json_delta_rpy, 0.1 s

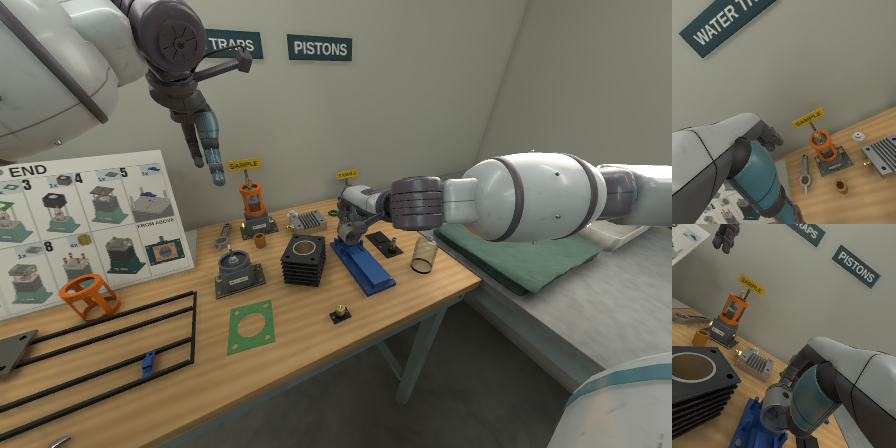R 652 -369 77, 39 -6 -92, 90 -19 40, 28, tips 22 34 152, 29 82 154, 6 83 153. L 798 -101 251, 0 0 -100, -100 0 0, 119, tips 22 14 152, 30 -130 154, 6 -130 154. Base. Camera 254 -51 417, 69 -48 -55, -57 -82 0

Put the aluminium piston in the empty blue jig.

{"right": {"position": {"x": 0.6, "y": -0.2, "z": -2.5}, "grip": 0.11}}
